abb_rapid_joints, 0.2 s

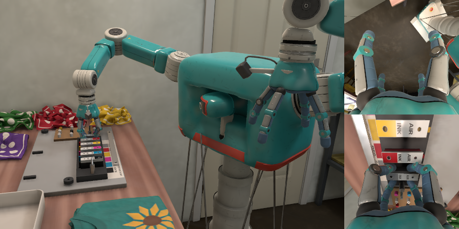R joints 91 93 -103 120 -83 66 -70, 371 -403 63, -2 2 -100, 36 -93 -3, 38, tips 0 -25 123, 24 0 123, 0 27 123, -26 0 123. L joints 100 94 -61 124 -57 104 -32, 316 333 301, 1 1 -100, 0 -100 -1, 126, tips 0 73 123, 73 0 123, 0 -73 123, -73 0 123. Torso joints 380. Base. Camera 817 598 488, -62 -73 -30, -77 64 3
T_ROB_R: MoveAbsJ [90.7,93.2,-102.6,120.1,-82.9,65.9,-70.4], vmax, fine, tool0;
T_ROB_R: g_MoveTo 37.9;
T_ROB_R: Set_thumb [0.0,-24.6,122.9];
T_ROB_R: Set_index [23.8,0.0,122.6];
T_ROB_R: Set_middle [0.0,26.8,122.6];
T_ROB_R: Set_ring [-26.0,0.0,122.7];
T_ROB_L: MoveAbsJ [100.2,94.5,-61.4,124.4,-56.9,103.7,-32.3], vmax, fine, tool0;
T_ROB_L: g_MoveTo 126.1;
T_ROB_L: Set_thumb [0.0,72.7,123.1];
T_ROB_L: Set_index [72.8,0.0,123.1];
T_ROB_L: Set_middle [0.0,-72.8,123.1];
T_ROB_L: Set_ring [-72.8,0.0,123.1];
Set_torso [380.1];
Set_base [0.0,0.0,0.0];

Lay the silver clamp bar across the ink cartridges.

T_ROB_R: MoveAbsJ [92.1,94.1,-101.6,120.9,-81.7,67.9,-70.3], vmax, fine, tool0;
T_ROB_R: g_MoveTo 37.2;
T_ROB_R: Set_thumb [0.0,-25.8,122.5];
T_ROB_R: Set_index [25.0,0.0,122.6];
T_ROB_R: Set_middle [0.0,25.4,123.4];
T_ROB_R: Set_ring [-25.0,0.0,122.7];
